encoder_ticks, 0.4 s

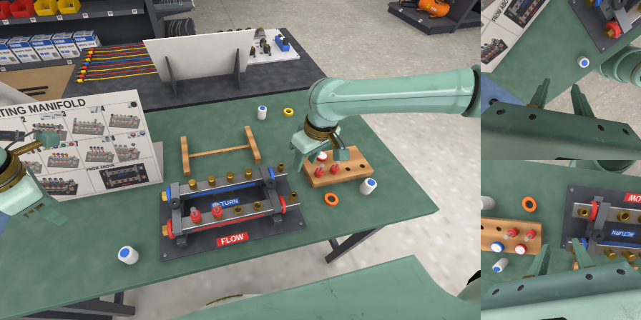R joints 89 55 -108 111 105 -85 63, 411 -267 159, 0 1 -100, -33 94 0, 43. L joints 88 68 -94 122 114 -100 -149, 372 305 221, 0 0 -100, -82 -58 0, 41. Torso joints 451. Base. Camera 106 -17 631, 59 -14 -79, -23 -97 0
3066,2675,824,3306,3244,1085,2760,43,3045,2819,973,3432,3349,909,347,41,451,0,0,2048

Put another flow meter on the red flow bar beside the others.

3014,2747,853,3191,3242,1120,2465,43,3045,2819,973,3431,3349,909,346,41,451,0,0,2048
